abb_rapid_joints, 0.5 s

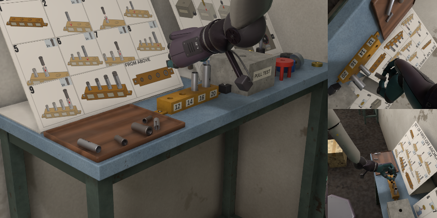R joints 6 35 -27 120 -12 -40 -73, 538 -296 107, 41 -87 -26, 82 48 -31, 3, tips 18 34 106, 18 58 108, 7 45 62, -10 43 56, -22 42 51. Torso joints 646. Camera 87 649 364, 45 -82 -34, -88 -48 0
MoveAbsJ [6.3,34.6,-26.8,120.1,-12.4,-40.5,-73.2], vmax, fine, tool0;
g_MoveTo 2.9;
Set_thumb [17.7,33.6,106.1];
Set_index [18.4,58.0,107.5];
Set_middle [6.7,44.9,62.4];
Set_ring [-10.0,43.4,55.8];
Set_little [-21.8,41.6,51.1];
Set_torso [646.1];

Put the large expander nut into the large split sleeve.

MoveAbsJ [7.6,35.2,-27.0,119.8,-14.0,-41.2,-72.9], vmax, fine, tool0;
g_MoveTo 0.0;
Set_thumb [17.9,37.8,104.1];
Set_index [19.4,52.4,104.9];
Set_middle [6.7,44.9,62.3];
Set_ring [-10.1,43.7,55.5];
Set_little [-21.3,41.1,51.5];
